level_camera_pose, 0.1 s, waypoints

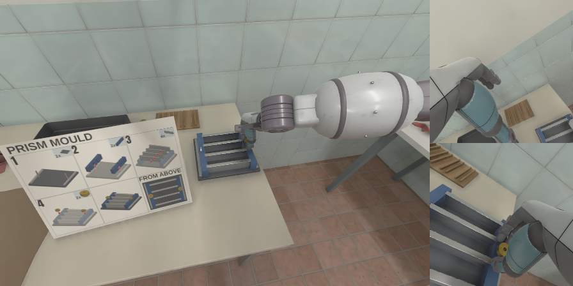R 128 500 449, 1 100 -1, -11 1 99, 35, tips 21 30 153, 30 85 155, 6 86 154. L -36 -13 463, 0 100 0, 20 0 -98, 119, tips 22 14 152, 30 -130 154, 6 -130 154. Base. Head -11 49. Camera 575, 0 75 66, 100 0 0
R532625362501600499489501599035t500500500i500500500m500500500 L491497366500600500520500402119t500500500i500500500m500500500 B500500500 E500500

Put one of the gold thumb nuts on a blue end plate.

R532625362500600499433501574034 B499500500
